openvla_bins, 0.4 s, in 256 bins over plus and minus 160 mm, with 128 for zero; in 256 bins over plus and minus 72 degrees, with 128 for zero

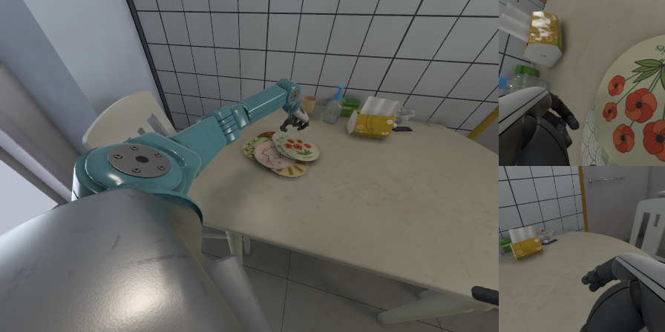R 343 142 230, -28 2 96, 92 -26 28, 96, tips 15 -12 123, 21 106 124, 4 106 125. L 186 -155 776, -22 48 85, -94 13 -31, 33, tips 16 -14 109, 16 -80 110, 6 -44 74. Camera 1232, 0 -72 -69

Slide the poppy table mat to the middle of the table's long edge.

128 128 128 128 128 128 255 128 128 128 128 128 128 128 128 128 128 130 131 128 128 128 89 128 128 128 128 128 128 128 128 128
